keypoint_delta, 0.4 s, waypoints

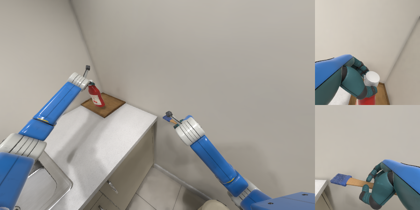R 113 439 389, -35 82 45, 79 -1 62, 4, tips 18 34 106, 18 61 108, 6 45 63. L -452 337 660, 14 58 81, 99 0 -16, 32, tips 15 -23 124, 20 -71 126, 4 -69 125. Base. Head -3 38. Camera 1479, 0 62 79, 100 0 0

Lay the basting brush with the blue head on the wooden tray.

R501499500504499502497499497t500505497i500496498m500500500 L445511540486498502514498498t505471491i500520494m500509497 B500500500 E498499
